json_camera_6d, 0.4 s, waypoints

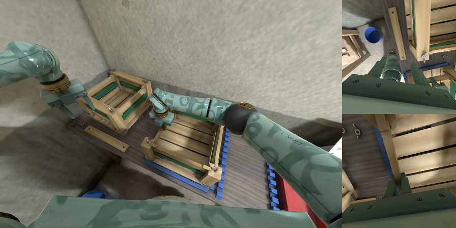R -43 73 623, 1 64 77, 92 30 -26, 12. L -362 -13 465, 0 64 77, 79 -48 39, 66. Base. Camera 1432, 0 -64 -77
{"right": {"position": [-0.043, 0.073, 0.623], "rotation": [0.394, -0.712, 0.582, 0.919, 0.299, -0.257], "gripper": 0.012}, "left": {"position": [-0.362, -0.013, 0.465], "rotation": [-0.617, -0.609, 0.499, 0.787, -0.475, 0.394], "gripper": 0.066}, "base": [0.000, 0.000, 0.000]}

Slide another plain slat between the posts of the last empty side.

{"right": {"position": [-0.044, 0.098, 0.654], "rotation": [0.394, -0.712, 0.581, 0.919, 0.301, -0.255], "gripper": 0.000}, "left": {"position": [-0.362, -0.013, 0.465], "rotation": [-0.617, -0.609, 0.498, 0.787, -0.475, 0.394], "gripper": 0.066}, "base": [0.000, 0.000, 0.000]}
